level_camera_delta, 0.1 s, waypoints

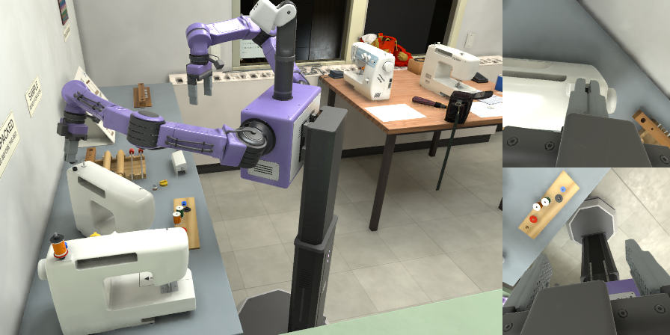R -172 528 1445, 0 100 0, 40 0 92, 94. L -583 660 1213, -21 95 -23, -74 0 67, 5. Base. Camera 973, 1 49 87, 100 -2 0

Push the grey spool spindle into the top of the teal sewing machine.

R500500500 L500507500499500500495 B500500500
